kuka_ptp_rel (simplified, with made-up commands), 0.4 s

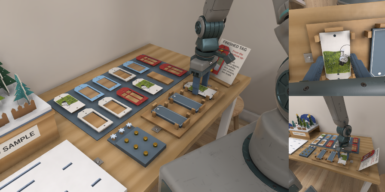R joints 21 42 1 118 -3 21 -38, 468 -156 25, -1 0 -100, -34 94 0, 57. Torso joints 560. Base. Camera -57 378 496, 71 -40 -58, -49 -87 1

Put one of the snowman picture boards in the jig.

PTP_REL {A1 -0.03, A2 0.00, A3 -0.04, A4 -0.07, A5 -0.02, A6 0.02, A7 0.02}
GRIP(68.4)
